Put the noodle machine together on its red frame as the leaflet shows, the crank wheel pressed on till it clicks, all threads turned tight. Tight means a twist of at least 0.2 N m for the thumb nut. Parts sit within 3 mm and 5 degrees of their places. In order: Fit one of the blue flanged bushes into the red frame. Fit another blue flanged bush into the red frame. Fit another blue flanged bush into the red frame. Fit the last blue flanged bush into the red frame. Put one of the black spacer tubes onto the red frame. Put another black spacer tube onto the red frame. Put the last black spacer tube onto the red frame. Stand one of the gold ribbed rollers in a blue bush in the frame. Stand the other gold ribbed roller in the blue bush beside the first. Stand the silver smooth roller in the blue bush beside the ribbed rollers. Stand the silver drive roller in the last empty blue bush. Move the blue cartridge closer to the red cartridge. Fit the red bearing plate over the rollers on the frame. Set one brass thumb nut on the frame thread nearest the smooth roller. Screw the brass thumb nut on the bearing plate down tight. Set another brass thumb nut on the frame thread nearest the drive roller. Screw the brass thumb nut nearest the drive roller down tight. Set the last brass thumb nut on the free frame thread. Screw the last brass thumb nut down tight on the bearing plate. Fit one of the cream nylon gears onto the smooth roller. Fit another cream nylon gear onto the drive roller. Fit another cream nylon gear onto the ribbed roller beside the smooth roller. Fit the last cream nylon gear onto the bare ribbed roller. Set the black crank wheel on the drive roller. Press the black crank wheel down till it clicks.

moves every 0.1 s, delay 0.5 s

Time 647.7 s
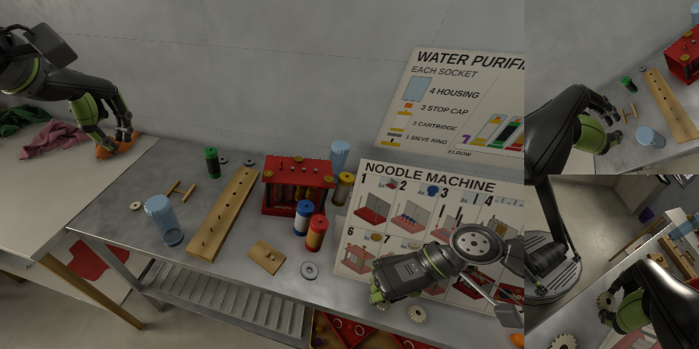C543 R569635295500600500401500489014t515526624i516565625m507545563r490543556l478542551e635559246 L438557332500600500481500402012t515467624i523440625m507439625r490459566l478461560e375538267 E501543

R466458513499515500500
R466459517499515500500e492488538
R467461522500515500500e488484543
R468464527500515501500e482480545
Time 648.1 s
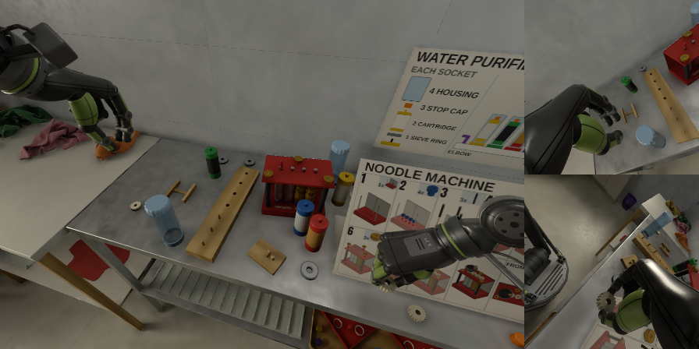C543 R563613297501600501400501509014t515526624i516565625m507545563r490543556l478542551e635555242 L438557332500600500481500402012t515467624i523440625m507439625r490459566l478461560e375538267 E501543

R470469532500515501500
R473473538500515500500
R476479543500515500500
R480484548501514501500
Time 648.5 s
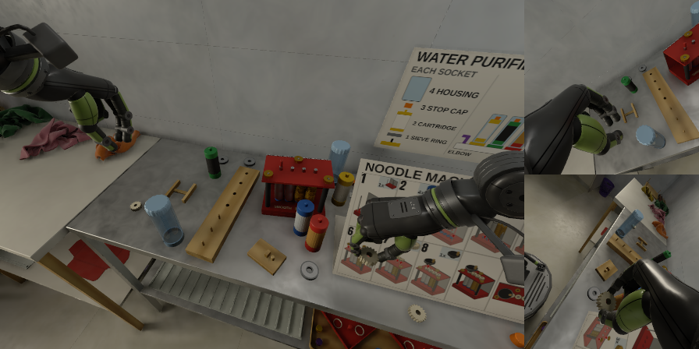C543 R549595302501600500405501530014t515526624i516565625m507545563r490543556l478542551e633552255 L438557332500600500481500402012t515467624i523440625m507439625r490459566l478461560e375538267 E501543

R485490550501514501500
R488495552501515500500t503520494e473490528
R490499553500515500500e473492526
R491500554501515500500e472496525
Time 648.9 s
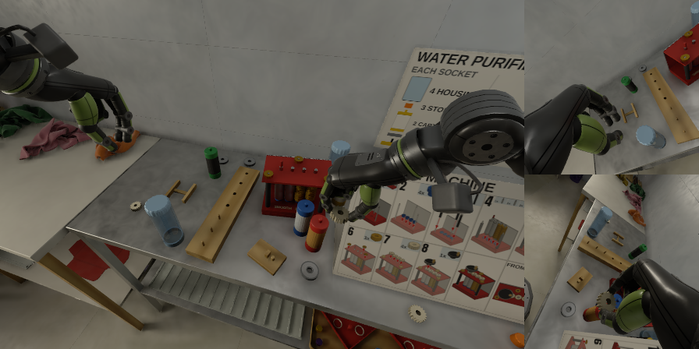C543 R536581316501600500414501550014t515526624i516565625m507545563r490543556l478542551e624544274 L438557332500600500481500402012t515467624i523440625m507439625r490459566l478461560e376538267 E501543

R492506553501515500500e471500524
R493514550501514500500e471502522
R494528541501514500500
R497540529501514500500
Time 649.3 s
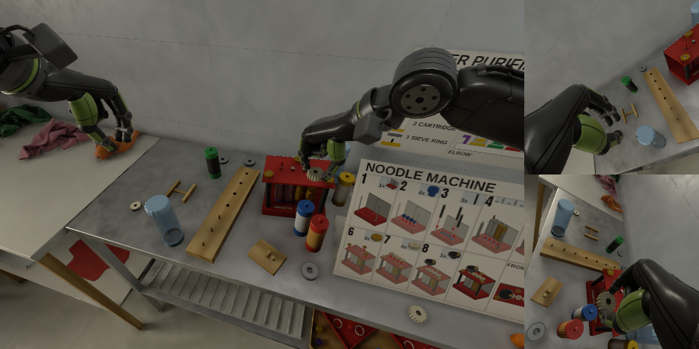C543 R528576338501600500426501568014t515526624i516565625m507545563r490543556l478542551e613539288 L438557332500600500481500402012t515467624i523440625m507439625r490459566l478461560e376538266 E501543

R500542515501511500500
R502536505501507500500
R502521499501504500500
R502508498
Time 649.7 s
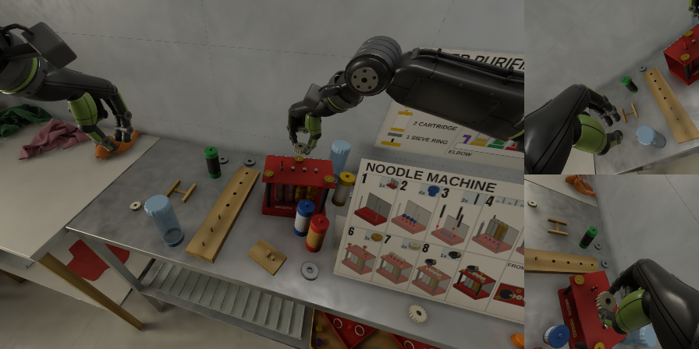C543 R524578361500600499443501582014t516526624i516565625m507545563r490543556l478542551e600538298 L438557331501600500481500402012t515467624i523440625m507439625r490459566l478461560e376538266 E501543

R502500499500500500500
R501500499
hold
hold
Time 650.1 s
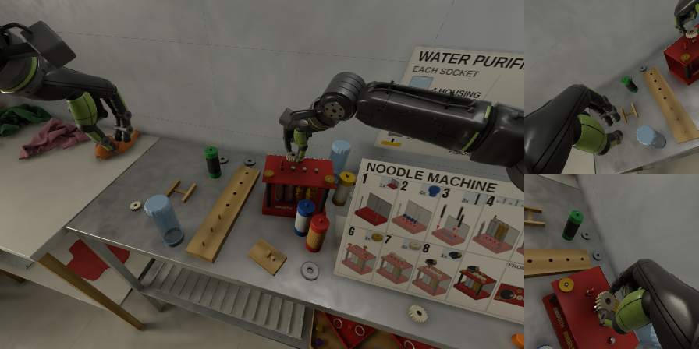C543 R523594369501600500456501590014t516526624i516565625m507545563r490543556l478542551e595545302 L438557331501600500481500402012t515467624i523440625m507439625r490459566l478461560e376538266 E501543

hold
R502498498
hold
R502498499
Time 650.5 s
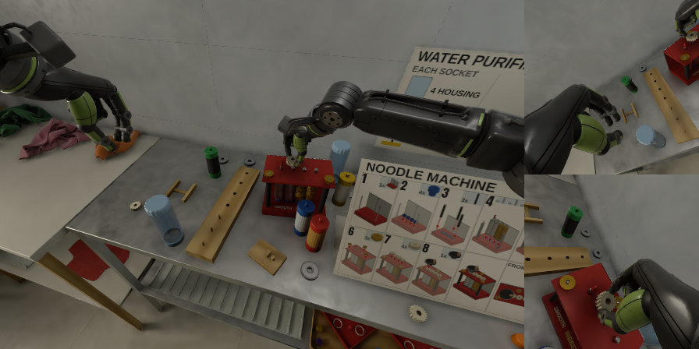C543 R523597370501600500458500591014t516526624i516565625m507545563r490543556l478542551e595546302 L438557331501600500481500402012t515467624i523440625m507439625r490459566l478461560e376538266 E501543

hold
hold
hold
R502504499500498500500
R503508499500497500500
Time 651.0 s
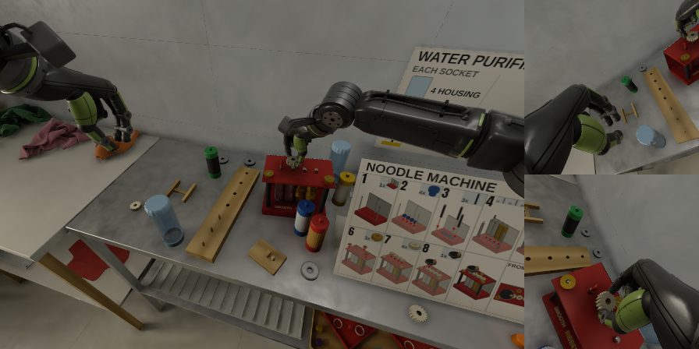C543 R523597369501600500458500591014t516526624i516565625m507545563r490543556l478542551e596546302 L438557331501600500481500402012t515467624i523440625m507439625r490459566l478461560e376538266 E501543

R504508499
R503504499
R501503499
R501504499
R501504499
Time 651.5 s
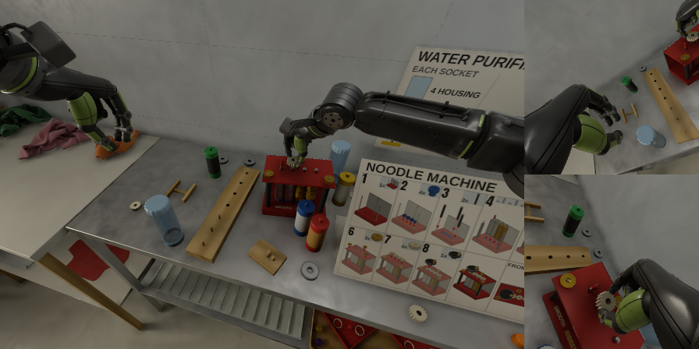C543 R524598369501600500456501590014t516526624i516565625m507545563r490543556l478542551e596546302 L438557331501600500481500402012t515467624i523440625m507439625r490459566l478461560e376538266 E501543

R501503499
hold
hold
hold
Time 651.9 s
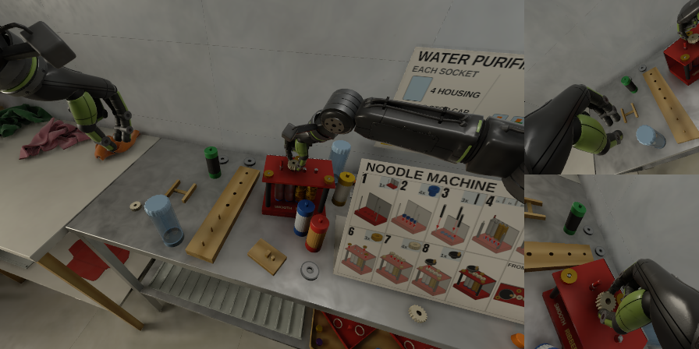C543 R524600370501600500455500589014t516526624i516565625m507545563r490543556l478542551e596548302 L438557331501600500481500402012t515467624i523440625m507439625r490459566l478461560e376538266 E501543

hold
R501504498e500500500
R501508498e500501500
R501506499
R501503499
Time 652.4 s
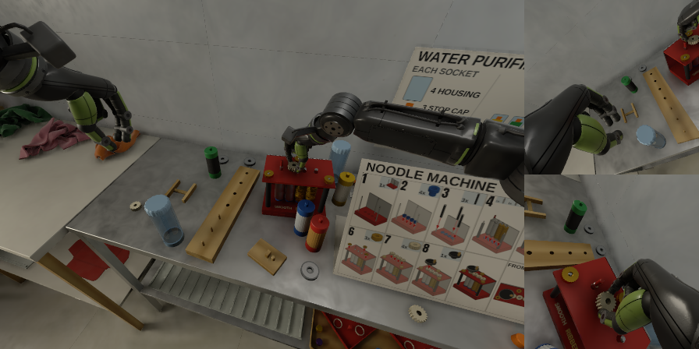C543 R524602370501600500455501589014t516526624i516565625m507545563r490543556l478542551e596549302 L438557331501600500481500402012t515467624i523440625m507439625r490459566l478461560e376538266 E501543

Rt501520494i503480493
hold
hold
Lt500505501i500493502m499504498
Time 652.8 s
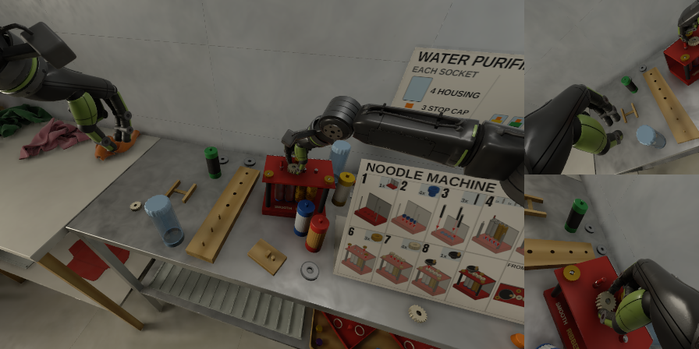C543 R524604370501600500455500589014t516526624i516565625m507545563r490543556l478542551e596549302 L438557331501600500481500402012t515467624i523440625m507439625r490459566l478461560e376538266 E501543

Lt500518503i499481503m499514486
Lt500529502i498467501m499517468
Lt500538497i494469498m499510459
Li495478497m500502468
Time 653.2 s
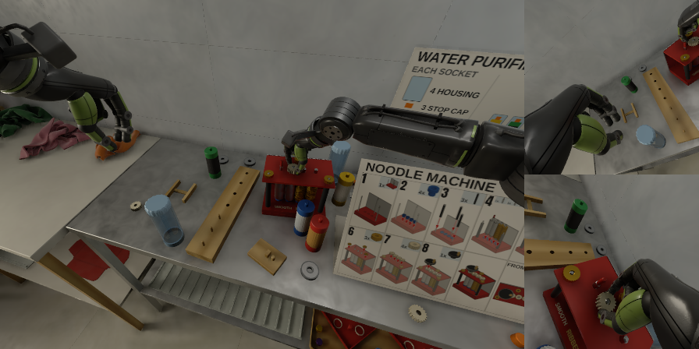C543 R524604370500600500455500589015t516526624i516564625m507545563r490543556l478542551e596549302 L438557331501600500481500402012t515467624i523440625m507439625r490459566l478461560e376538267 E501543

Lt500517496i494487496m501500484
Lm501500493
hold
Lt500501500
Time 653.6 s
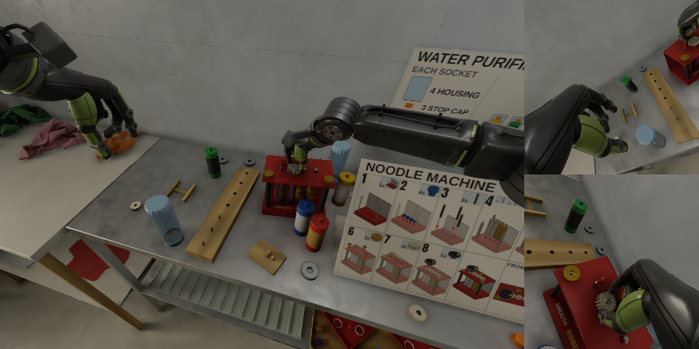C543 R524604370500600500455500589015t516526624i516564625m507545563r490543556l478542551e596549302 L438557332501600500481500402040t515489627i522413628m505456600r490459566l478461560e376538267 E501543

R501502498
R501500498
R501498499
hold
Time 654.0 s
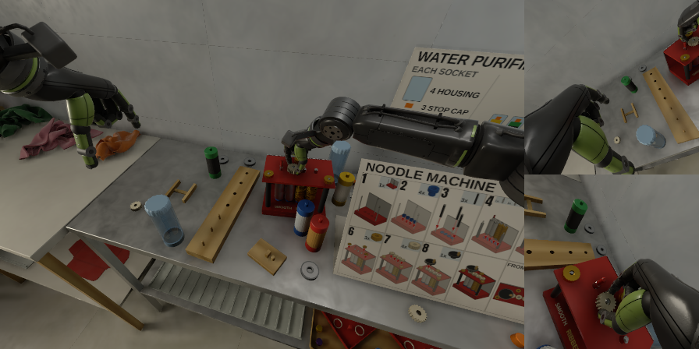C543 R524604370500600500455500589015t516526624i516564625m507545563r490543556l478542551e596549302 L438557332501600500481500402071t515512623i515395624m506456575r490459566l478461560e376538267 E501543

hold
hold
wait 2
Rt500514497i501487497 L498483501500499499500t500486502i500515502
Rt500503499i500497499 L493473505500497498500t500483502i500519502
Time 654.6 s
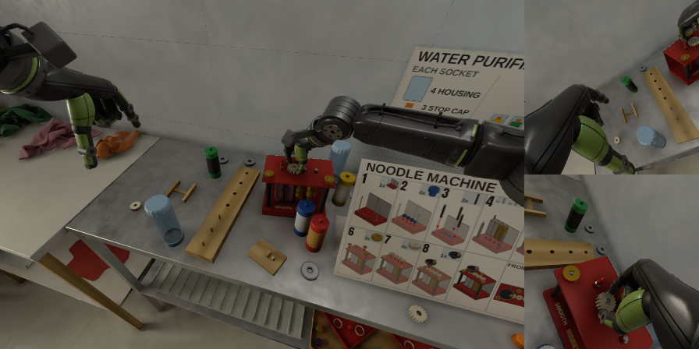C543 R524603370501600500455501589015t516526624i516565625m507545563r490543556l478542551e596549302 L438557331501600500481500402072t515512623i515395623m506456574r490459566l478461560e376538266 E501543

Rt500498500i500501500 L484491512500496497500t500485501i500516501
R501497499t501496500i501503500 L476519518500496497500t500490500i500512500
R500486499t500494500i501507500m500500501r500500501l500500501 L473536520500495496500t500489500i500506500
R501472498t499493500i500508500m500499505r500498504l501498503 L474541519500495496500t500495500i500505500
R505458495500503501500t499497500i499506500m500498507r500499503l501497504 L476542517500495497500t500496500i500504500
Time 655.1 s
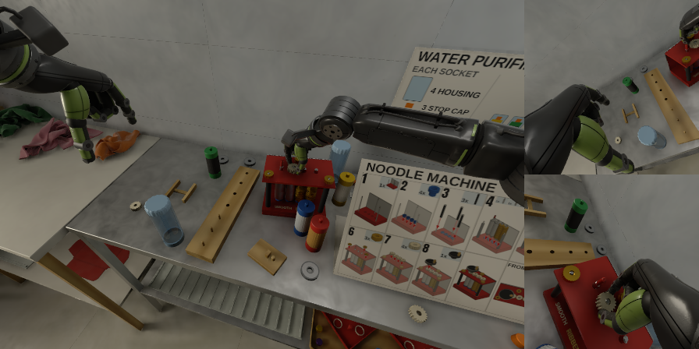C543 R524603370501600500455501589015t516526624i515565626m507545563r490543556l478542551e596549302 L437552332502600500482501402060t515505624i515404625m506456574r490459566l478461560e376537267 E501543

R510450491500505501500i499502500m500498508r500498506l500499504e506474492 L477542517500495497500t500498500
R518451483500506500500t499501500m499500506r500500504l500500503e512473487 L477541517501495496500
R526455476500506500500r500500504l500500503 L477541517501495496500t500497500
R532462470500506500500m500500502r500500502 L477541518501495497500i500504500l501500499
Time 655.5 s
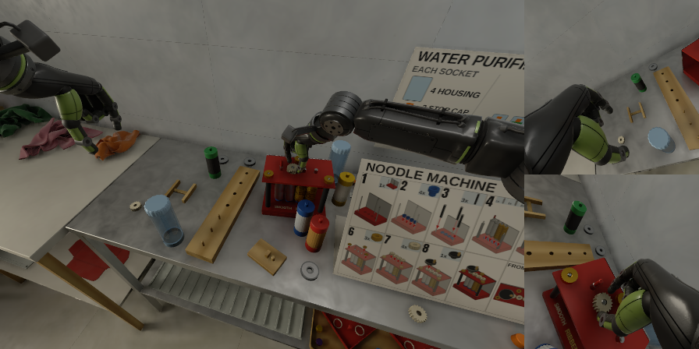C543 R524600370501600500455500589023t516521624i516571626m507545563r490543557l478542552e596548302 L427561340507600500489500401037t515489625i515418625m506456574r490459566l478461560e374541264 E501543

R537469467500506500500r500500502l500500502 L477542518500496497500t501494499i501508499m500500498r500500498l501499498
R538473465500506500500m500500501 L477541518500496497500t500499500i500499500m500500501r500501500l500499500e502505503
R538474464499506500500r500499502 L477542518500495496500i500497500m500500501
R538474464499506499500l501499501 L478541517501495496500r500500501l500500501
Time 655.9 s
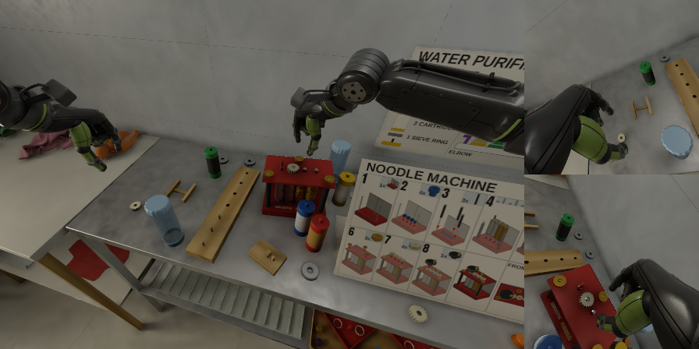C543 R530580365500600500462500592026t515519624i515575626m506543573r490541563l478540556e600538298 L417580348513599500496501400033t515487625i515422625m506456574r490459566l478461560e372548259 E501543

R539474465499506499500 L479544515501495497500
R538474465499506500500 L483545513501495497500
R537477466499506500500 L488546509500495496500
R531491471500505500500 L493543505500496497500
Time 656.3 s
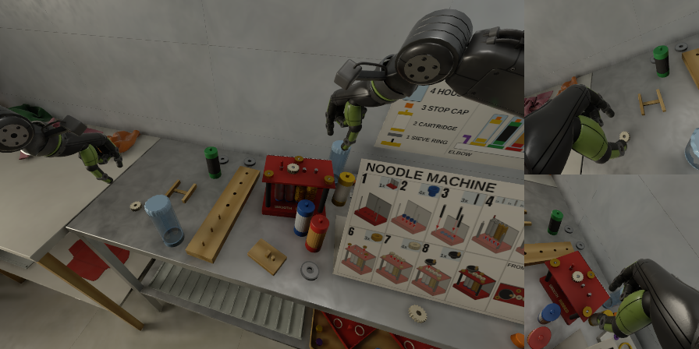C543 R544567351500600501470499595026t515519624i515575626m506543574r490541565l478540559e613534286 L407599356518598500502500400028t515483624i515425625m506456574r490460566l479460559e371552259 E501543

R523505479500504500500e512507476 L497535502501496498500
R513507489499503499500 L499519501
L500506500
L500500500500500500500
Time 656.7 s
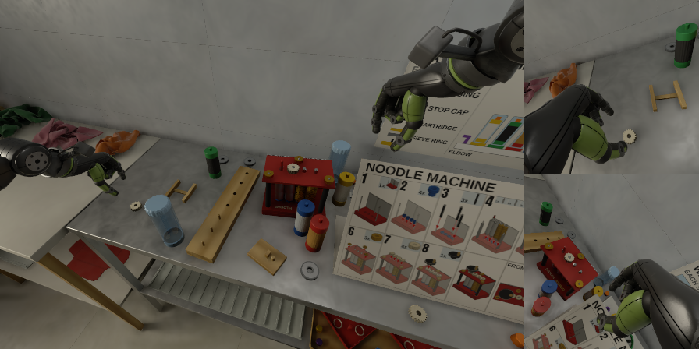C543 R560556336500600500479500598026t515519624i515575626m506543574r490540566l479539560e623533271 L398618362523597502510500400030t515484625i515423625m506456574r490460566l479461560e373556263 E501543

L500499499
hold
hold
hold
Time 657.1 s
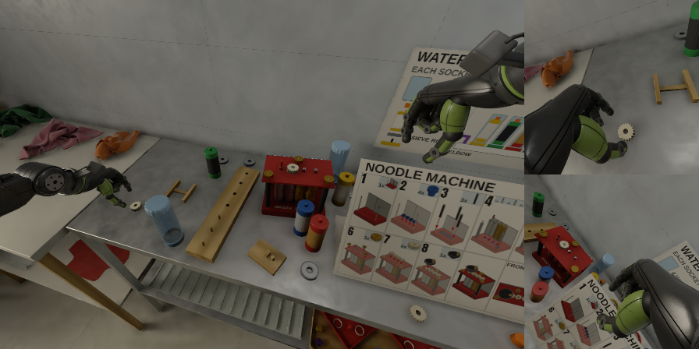C543 R568557329500600500485500599026t515519624i515575626m506543574r490540566l479539560e629536261 L397631364526597504514500401030t515484625i515423625m506456574r490460566l479461560e374561267 E501543

L501498499
L502497499
hold
hold
L500499499
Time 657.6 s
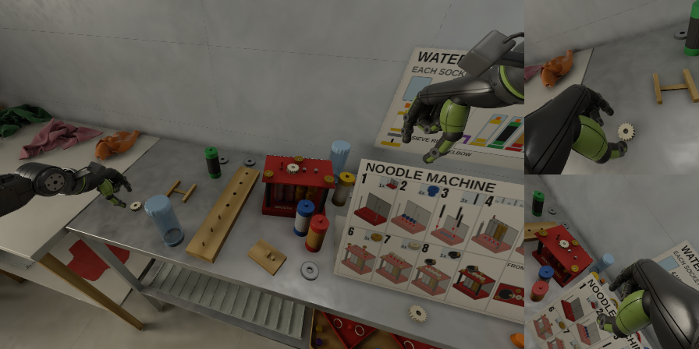C543 R568557329501600500484500599026t515519624i515575626m506543574r490540566l479539560e629536262 L397631363526597504514500401030t515484625i515423625m506456574r490460566l479461560e374561266 E501543

hold
L502504500
L504514501
L505521501
L504522501e505504510
L502519500
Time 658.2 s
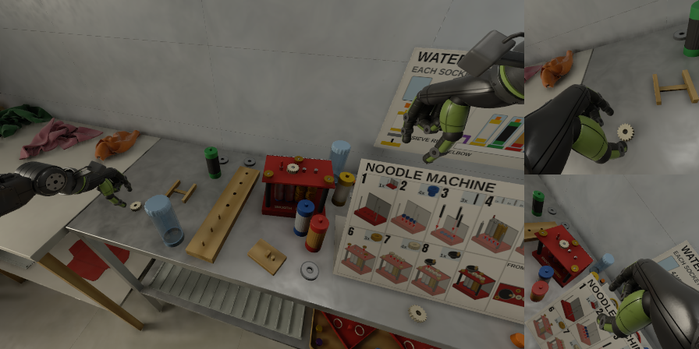C543 R568557329501600500484500599026t515519624i515575626m506543574r490540566l479539560e629536262 L397631363526597504514500401030t515484625i515423625m506456574r490460566l479461560e374561266 E501543

R500499498 L501517500
L500513499
hold
hold
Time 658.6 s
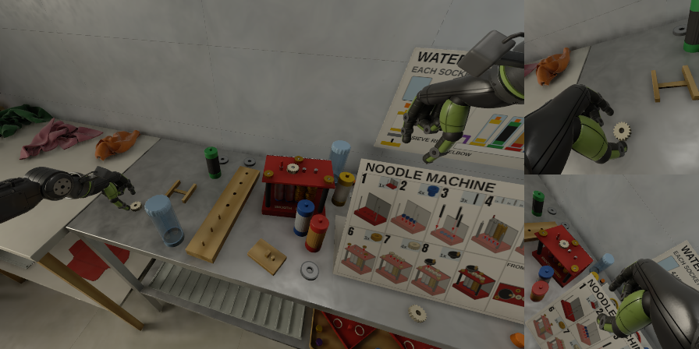C543 R568557329501600500484500599026t515519624i515575626m506543574r490540566l479539560e629536262 L398636364526597503514500401030t515484625i515423625m506456574r490460566l479461560e375563268 E501543

hold
L501501498t500493500i500505500
L502499497t500487500i500512500
L501498497t500487500
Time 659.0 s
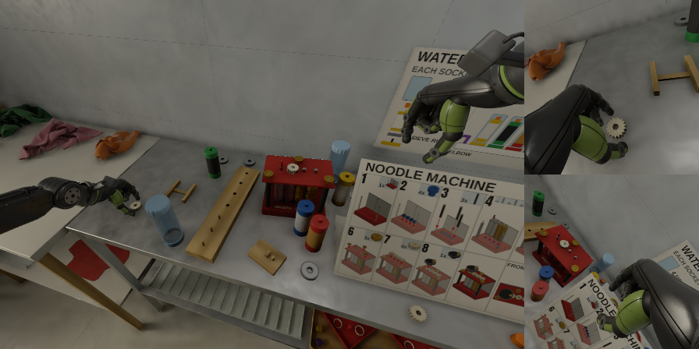C543 R568557329501600500484500599026t515519624i515575626m506543574r490540566l479539560e629536262 L398643365526596504514500401031t515485625i515423625m506456574r490460566l479461560e377564271 E501543

Lt500497499i500502500
Lt500491498i501508498m500500498r500500498l500500499
Lt501486496i502514496m500500497r500500497l500500497
L501498499t501492498i501508498m500500497r500500497l501500497
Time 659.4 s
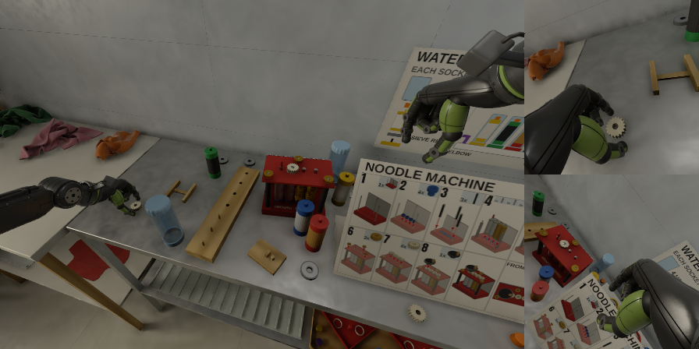C543 R568557329501600500484500599026t515519624i515575626m506543574r490540566l479539560e628536262 L398643365526597503514500401029t515484625i515424625m506456574r490460566l479461560e377564271 E501543

Lt501492498i501508498m500500497r500500497
Lm500500497r500500497l501499498
Lm500500497r500500497l500500498
Lm500500497r500500497l500500498
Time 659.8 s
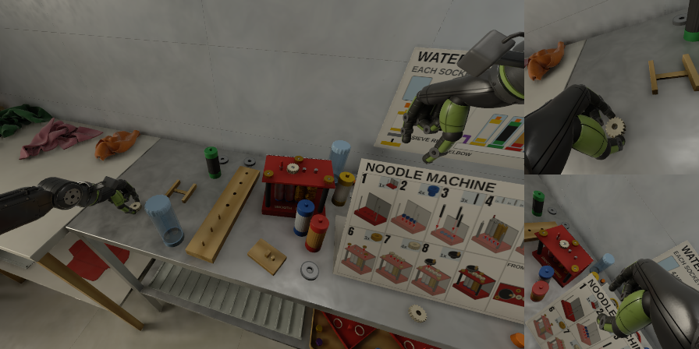C543 R568557329501600500484500599026t515519624i515575626m506543574r490540566l479539560e629536262 L399643364526597503514500401015t515474624i515432625m506456574r490460566l479461560e376564270 E501543

Lm500500497r500500497l500500498
L500496499
L500483499m500500497r500499498l500499498
L502467499500501500500
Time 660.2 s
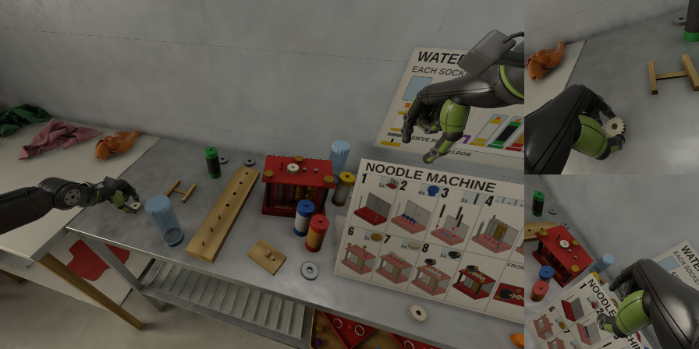C543 R568557329501600500484500599026t515519624i515575626m506543574r490540566l479539560e629536262 L399643364526597503514500401014t516474624i516433625m506456570r490460562l479460556e376564270 E501543

L508454499
L516450500500502500500m500499498r499499499l500499498
L527453500500503500500t500491498
L537460501500503500500t500492498r500499499
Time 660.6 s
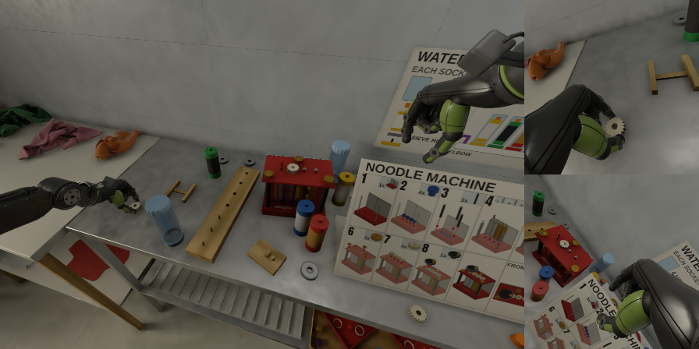C543 R568557329501600500484500599026t515519624i515575626m506543574r490540566l479539560e629536261 L399642364526597503514500401014t516474624i516433625m506456566r490460559l479460554e376564270 E501543

L544468502500503500500r500498499e505490513
L548474502t501490498i501510498e508490517
L551477502499502500500t501492498i501508498
L551478501499503500500t501491498i501509498
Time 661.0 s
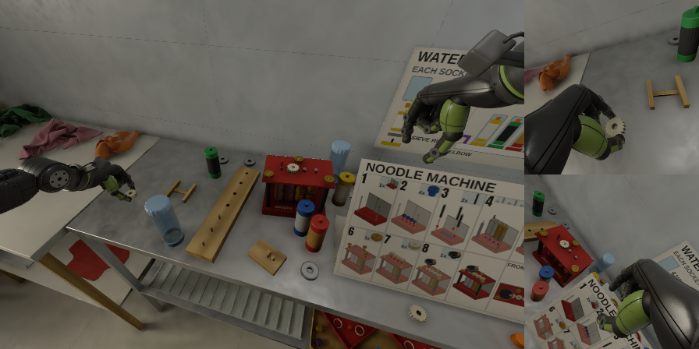C543 R568557329501600500484500599026t515519624i515575626m506543574r490540566l479539560e629536262 L402626364526597503512500401014t516474624i516433625m506456564r490459557l478459552e374559267 E501543

L550478501500503500500t500492498i500508498
L550478502500503499500
L551478502500503499500e520490527
L550478502500503500500e522488527
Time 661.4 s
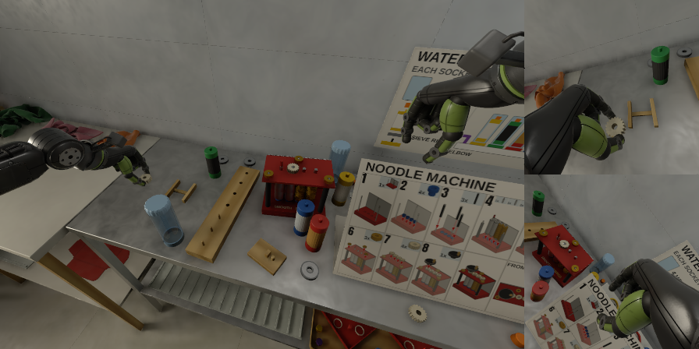C543 R568557329501600500484500599026t515519624i515575626m506543574r490540566l479539560e629536262 L420611365526597503509500400015t515474624i516433625m506455562r490457556l478458551e376555271 E501543

L550478501e525487527
L550478501500502500500
L549478501500503500500
L550477502501503499500
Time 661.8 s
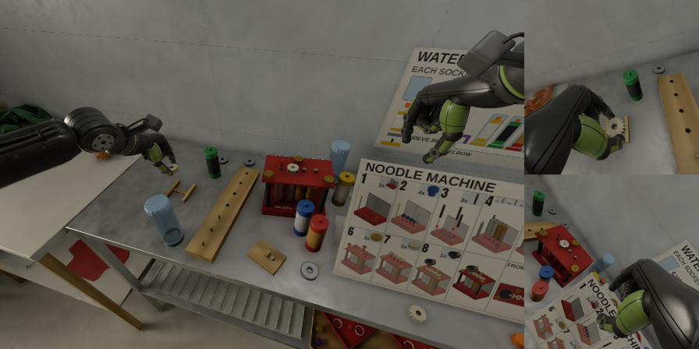C543 R568557329501600500484500599026t515519624i515575626m506543574r490540566l479539560e629536261 L441602366526597501505500400015t515474624i515433625m506455562r490457556l478458550e382552281 E501543

L549478502500502499500
L549478501500502500500e536486522
L550478501500503500500i502508498e538485520
L550478501501503500500e540486518
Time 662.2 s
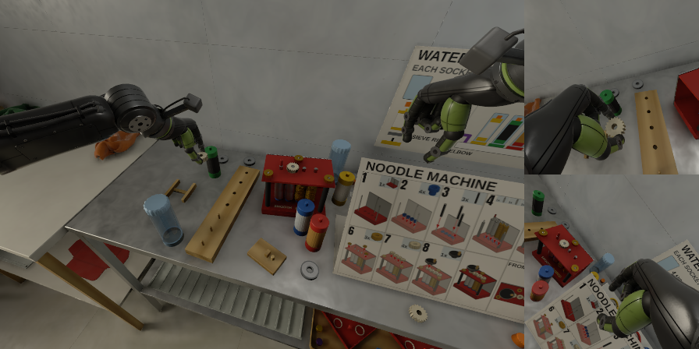C543 R568556329501600500485500599026t515519624i515575626m506543574r490540566l479539560e628535261 L463593367526597500501499400015t515474624i515433625m506455562r490457556l478458550e392546292 E501543

L550482501500502500500e543489516
L549488502500502500500e544493514
L542508501500503499500e537503512
L533527501
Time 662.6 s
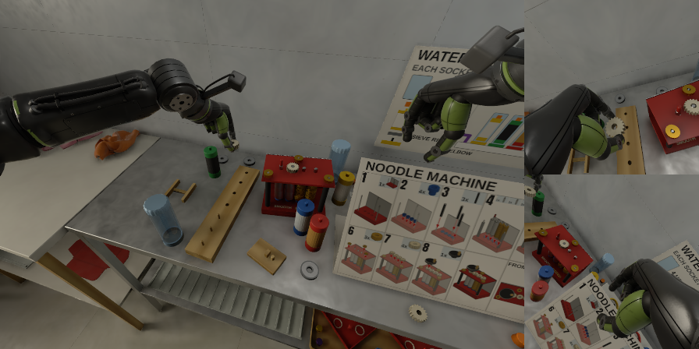C543 R568556329501600500484500599026t515519624i515575626m506543574r490540566l479539560e628536261 L484584369526597499497500400015t515474624i515433625m506455562r490457556l478458550e406541302 E501543

L517535501501501499500t500490498i501509498
L504531500501501500500t500492498i500507498
L499518499
L498506498
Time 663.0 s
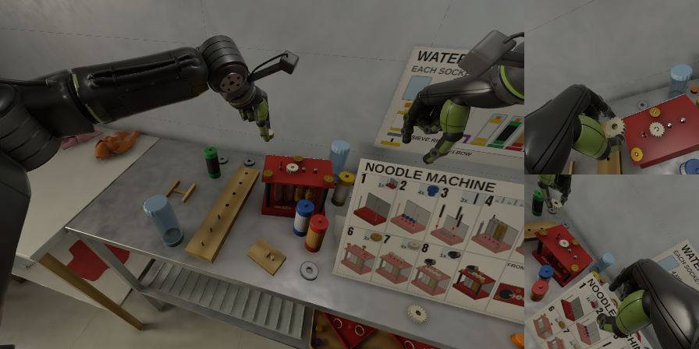C543 R568557329500600500485500599026t515519624i515575626m506543574r490540566l479539560e628536261 L506577370525597498494499400015t515474624i516433625m506455562r490457556l478458550e424537309 E501543

hold
hold
hold
hold
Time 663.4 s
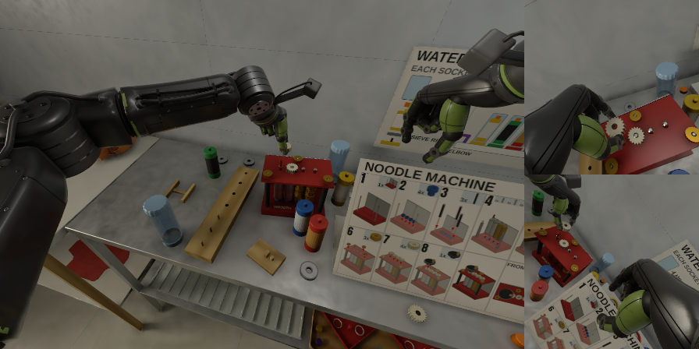C543 R568557329500600500485500599026t515519624i515575626m506543574r490540566l479539560e628536261 L515590371526597497491500400015t515474624i515433625m506455562r490457556l478458550e431543312 E501543

L498499500
L497499500
L497499499
hold
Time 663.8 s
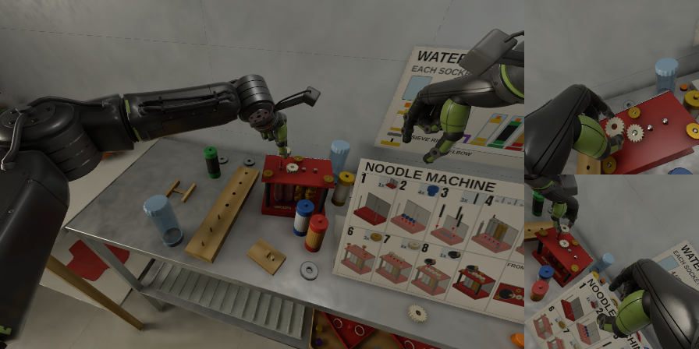C543 R568557329500600500484500599026t515519624i515575626m506543574r490540566l479539560e628536261 L515591371526597498491500400015t515473624i515433625m506455562r490457556l478458550e431544313 E501543

hold
hold
L496505497
L493510495
